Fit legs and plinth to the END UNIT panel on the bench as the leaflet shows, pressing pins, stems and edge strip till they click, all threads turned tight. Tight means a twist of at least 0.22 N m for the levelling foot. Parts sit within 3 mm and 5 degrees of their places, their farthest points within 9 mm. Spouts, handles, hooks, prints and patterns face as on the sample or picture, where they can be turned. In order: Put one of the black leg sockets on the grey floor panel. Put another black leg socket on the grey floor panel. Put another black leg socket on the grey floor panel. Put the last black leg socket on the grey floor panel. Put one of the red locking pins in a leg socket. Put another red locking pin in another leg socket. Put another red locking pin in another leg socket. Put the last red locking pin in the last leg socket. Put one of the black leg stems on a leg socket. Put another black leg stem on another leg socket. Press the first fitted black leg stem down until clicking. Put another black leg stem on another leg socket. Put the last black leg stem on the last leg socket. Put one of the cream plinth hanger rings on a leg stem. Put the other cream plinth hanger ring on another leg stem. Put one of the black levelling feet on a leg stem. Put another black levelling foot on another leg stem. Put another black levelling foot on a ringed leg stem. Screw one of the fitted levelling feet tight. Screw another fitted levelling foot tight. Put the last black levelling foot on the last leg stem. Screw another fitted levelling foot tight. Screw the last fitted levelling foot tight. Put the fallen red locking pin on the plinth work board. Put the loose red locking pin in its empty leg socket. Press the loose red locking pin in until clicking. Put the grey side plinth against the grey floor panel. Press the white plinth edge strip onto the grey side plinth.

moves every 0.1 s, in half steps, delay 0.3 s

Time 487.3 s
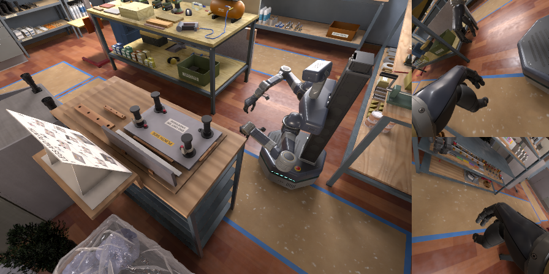C548 R580779574500600500407500464026t515526624i524567625m506567626r490540566l478539560e659731641 L564778500500600500494500400030t515476624i524431626m506431625r490460566l479461559e601729410

hold
L500502500
hold
hold
R500500500
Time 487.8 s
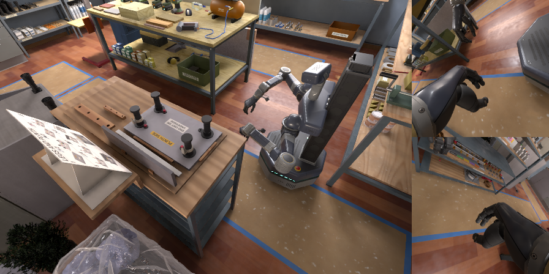C548 R580781574499600500407500464026t515526624i524567625m506567626r490540566l478539560e659733641 L564780500500600500494500400030t515476624i524431626m506431625r490460566l479461559e601733410

R496502507
R493506520502504501500e509516505
R489512538503510505500e514526509 Le502494501
R484518557505514507500e525530511
R481526573506516508500e531536510 Le500494500
R481534588509520511500e535546508
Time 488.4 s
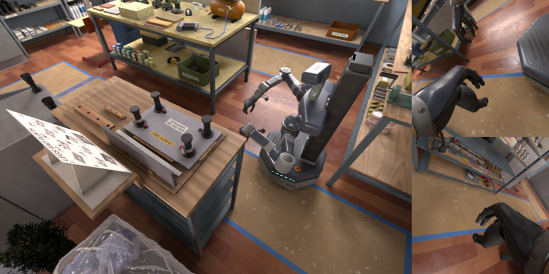C548 R579782576499600501406500465026t515526624i524567625m506567626r490540566l478539560e659735641 L564780500500600500493500400030t515476624i524431626m506431625r490460566l479461559e601734410

R485538605511524512500e548552509
R492546619514526512500e553560505
R502554629518528510500e557566501
R515560638522530508500e562570494
R530564642523532506500e564574486
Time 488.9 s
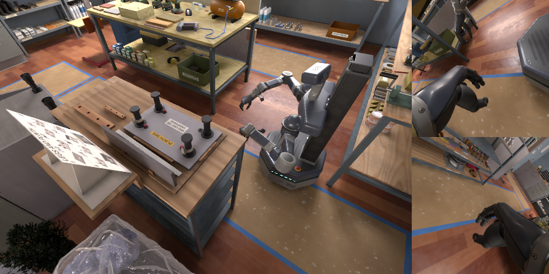C548 R574790598492599509402493482026t515526624i524567625m506567626r490540566l478539560e669746643 L564780500500600500494500400030t515476624i524431626m506431625r490460566l479461559e601732410

R545572642525532505500e569578477
R561576637527532502500e567580467
R574580627528532497500e566580459
R584582615528530495500e562580448
R591580600529528493500e557578438
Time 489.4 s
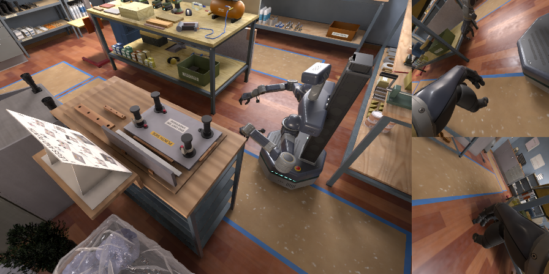C548 R580807637490595530401487508026t515526624i524567625m506567626r490540566l478539560e686766641 L564780500500600500494500400030t515476624i524431626m506431625r490460566l479461559e601732410

R595576582529526490500e549574432
R595574564527524486500e540570427
R592570546527520483500e531566422
R584562531524516484500e523560420
R573554519523514482500e511552421
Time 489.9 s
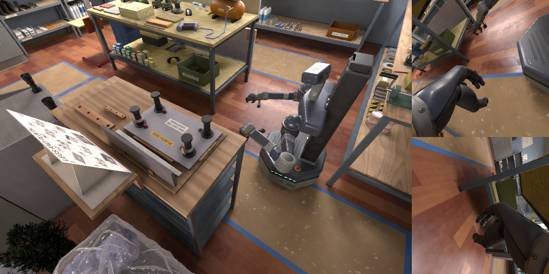C548 R603829668507584554406487532026t515526624i524567625m506567626r490540566l478539560e703787626 L564780500500600500494500400030t515476624i524431626m506431625r490460566l479461559e601732410

R563546509520514483500e503546424
R552540500517510483500e496540429
R542532496516508484500e493534434
R530526492514506486500e488528440
R522520490513504487500e484524447
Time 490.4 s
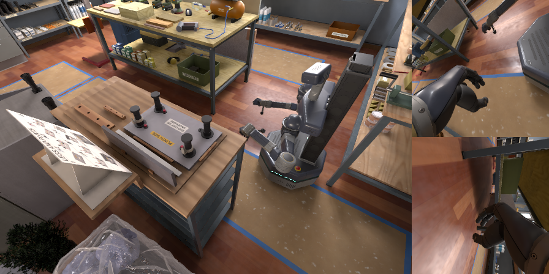C548 R626845676528568568411493544026t515526624i524567625m506567626r490540566l478539560e708802604 L564780500500600500494500400030t515476624i524431626m506431625r490460566l479461559e601732410

R516516490510504488500e483518457
R511510491508504491500e484514466
R508506494505502494500e488510474
R505504497504500495500e491508482
R501502498
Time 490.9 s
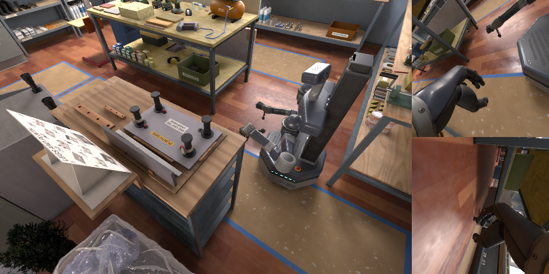C548 R635851674540554574413499549026t515526624i524567625m506567626r490540566l478539560e705810588 L564780500500600500494500400030t515476624i524431626m506431625r490460566l479461559e601732410

hold
hold
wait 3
R497500500
hold
R500500500
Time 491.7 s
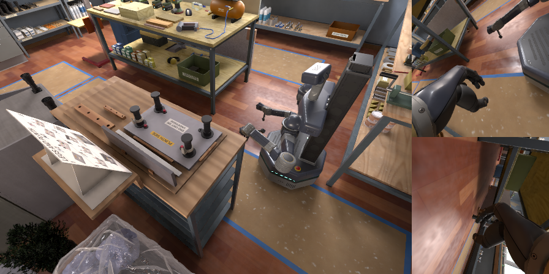C548 R636852673543550575413500549026t515526624i524567625m506567626r490540566l478539560e703811584 L564780500500600500494500400030t515476624i524431626m506431625r490460566l479461559e601732410

hold
B500500501
B501503506
B503509517
B505516529
B506522540
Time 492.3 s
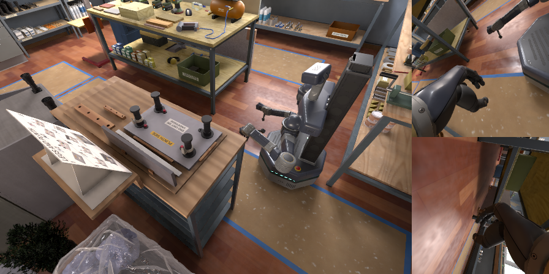C548 R635853673542550575413500549026t515526624i524567625m506567626r490540566l478539560e703811584 L564780500500600500494500400030t515476624i524431626m506431625r490460566l479461559e601732410

B507527550
B508532559
B509535566
B509538571
B510540574
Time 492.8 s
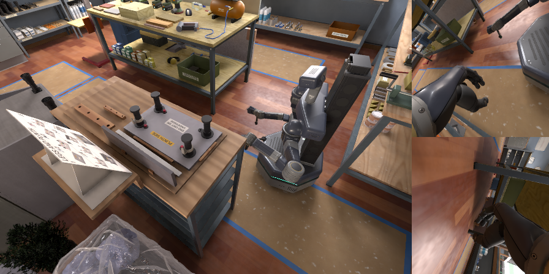C548 R604853658531550581407500536026t515526624i524567625m506567626r490540566l478539560e687811581 L559780476500600500508500400030t515476624i524431626m506431625r490460566l479461559e608732395

B510541576
B510541576
B509539573
B509536568
B508533562
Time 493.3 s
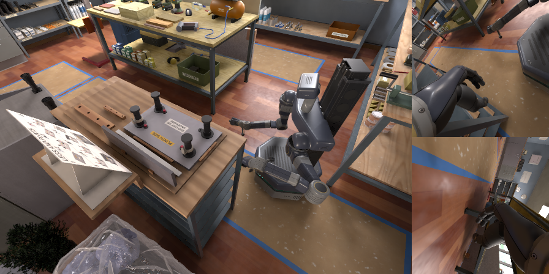C548 R553853616508550586400500509026t515526624i524567625m506567626r490540566l478539560e654811565 L560780429500600500536500407030t515476624i524431626m506431625r490460566l479461559e629732365

B507529554
L502498501 B506524545
B505518534
B504512523
B502506511
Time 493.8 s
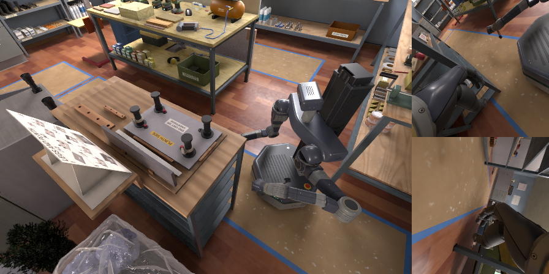C548 R520852570487550586401500485026t515526624i524567625m506567626r490540566l478539560e629811544 L571780390500600500557500418030t515476624i524431626m506431625r490460566l479461559e654733344

B500504503
B497507500
B495514500
B493523501
B491530502
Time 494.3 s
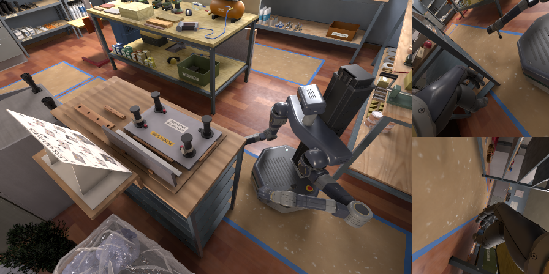C548 R514853557482550585402500479026t515526624i524567625m506567626r490540566l478539560e623811536 L576780380500600500562500421030t515476624i524431626m506431625r490460566l479461559e663732338

B488536502
B486541502
B485546503
B483551503
B482556503
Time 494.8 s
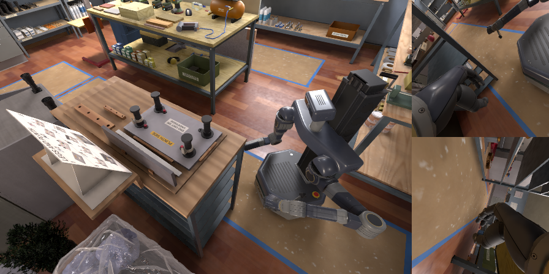C548 R521853542481550584402500478026t515526624i524567625m506567626r490540566l478539560e630811524 L584780366500600500562500421030t515476624i524431626m506431625r490460566l479461559e671732326

B480560503
B479563504
B479564504
B479566504
B478567504
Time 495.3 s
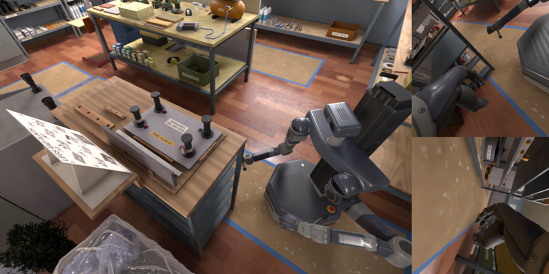C548 R536853513480550584403500477026t515526624i524567625m506567626r490540566l478539560e644811497 L601780337500600500563500422030t515476624i524431626m506431625r490460566l479461559e687732300

B478567504
B478566504
B479564504
B480562504
B481559503
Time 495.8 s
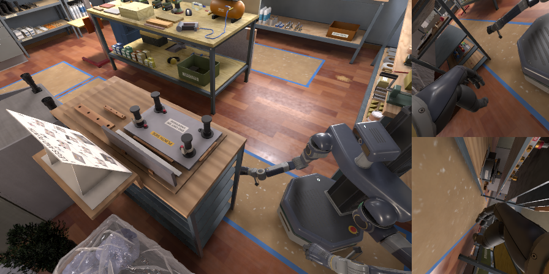C548 R554852477479550584403500476026t515526624i524567625m506567626r490540566l478539560e662811463 L622780303500600500564500423030t515476624i524431626m506431625r490460566l479461559e709732267

B482555503
B483550503
B485545503
B487540502
B489535502
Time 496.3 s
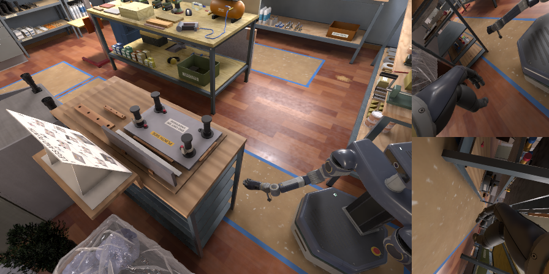C548 R571852446478550584403500474026t515526624i524567625m506567626r490540566l478539560e680811432 L641780272500600500565500424030t515476624i524431626m506431625r490460566l479461559e729732237

B491528502
B493521501
B495514501
B497507501
B502503500
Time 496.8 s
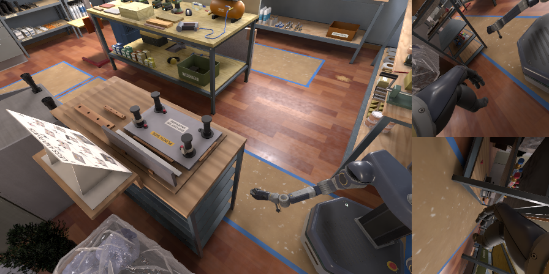C548 R581852427477550584404500474026t515526624i524567625m506567626r490540566l478539560e691811413 L652780254500600500566500425030t515476624i524431626m506431625r490460566l479461559e741732218

B509505499
B518511500
B526517500
B534523500
B541527500
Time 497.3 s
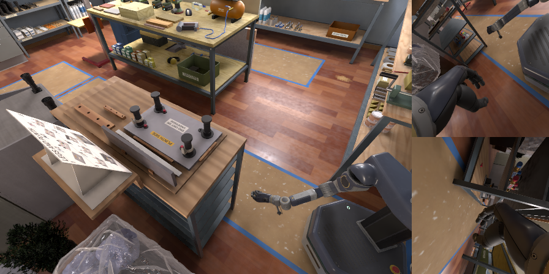C548 R580853423477550583404500474026t515526624i524567625m506567626r490540566l478539560e692811409 L652780250500600500566500425030t515476624i524431626m506431625r490460566l479461559e742732214

B546530500
B550532500
B554534500
B556536500
B556536500
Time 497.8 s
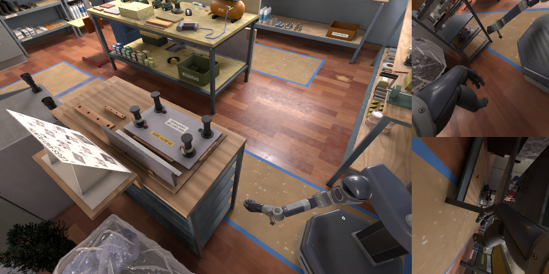C548 R563853404477550583404500473026t515526624i524567625m506567626r490540566l478539560e676811391 L635780231500600500566500425030t515476624i524431626m506431625r490460566l479461559e727732196

B554535500
B551533500
B548531499
B543528499
B537524500
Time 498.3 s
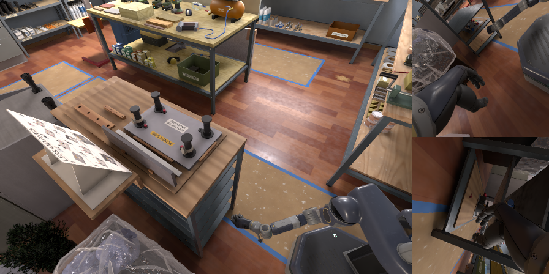C548 R538853378477550583404500474026t515526624i524567625m506567626r490540566l478539560e651811365 L610780205500600500566500425030t515476624i524431626m506431625r490460566l479461559e702732170

B529519500
B521514500
B513508500
hold
hold
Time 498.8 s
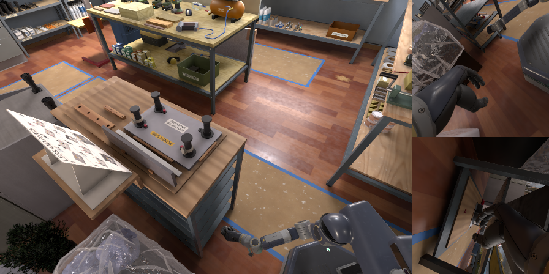C548 R522853360478550584404500474026t515526624i524567625m506567626r490540566l478539560e633811346 L593780187500600500566500425030t515476624i524431626m506431625r490460566l479461559e684732151

hold
hold
hold
hold
hold
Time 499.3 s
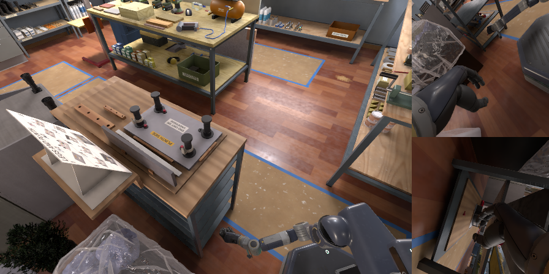C548 R520852358477550583404500474026t515526624i524567625m506567626r490540566l478539560e631811343 L591780185500600500566500425030t515476624i524431626m506431625r490460566l479461559e681732148

Rt500498500i500502501m500499499
Rt500490502i499513503m499490492
Rt500478502i497522502m499478475
Rt501472500i495531498m500479461
Rt500473497i493524496m501489465
Rt500482496i494515496m501499478
Rm501500489
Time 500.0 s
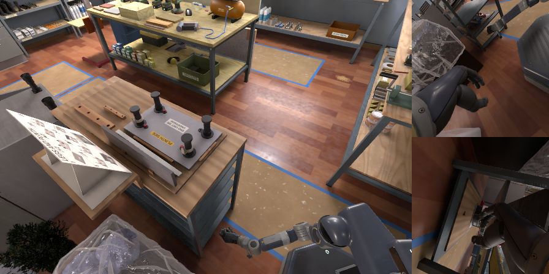C548 R520853358477550583404500474037t515516626i523581628m505555615r490540566l478539560e630811343 L591780185500600500566500425030t515476624i524431626m506431625r490460566l479461559e681732148

Rt500496499
Rm500500497
Rt500502501i500499500m500500499
R500506500t500516502i500491502
R500516500t500511501i500488501e495498509
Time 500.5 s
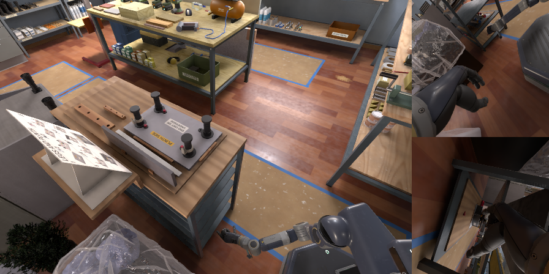C548 R520853358477550583404500474072t515488623i515606624m506544576r490540566l478539560e630811343 L591780185500600500566500425030t515476624i524431626m506431625r490460566l479461559e681732148

R500536500t500511500i500484501e487494518
R502558501t500509499i500487500e481496510
R502572501t500512500i500487500
R500576500t500514500i500488500
R500564500t500512500i500488500
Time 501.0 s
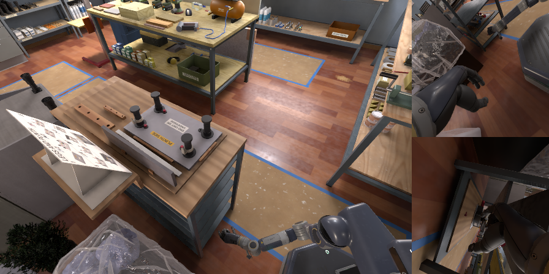C548 R520857358477550583404500474052t515501624i515592625m506544575r490540566l478539560e629811345 L591780185500600500566500425030t515476624i524431626m506431625r490460566l479461559e681732148

R500546500t500510500i500490500e482504490
R500530500t500508500i500495500
R501518498t500498500
R500510500t501504499i501493499m500500498r500500499l500500499
Rt500503500i500498500m499500500r500500499l501500500
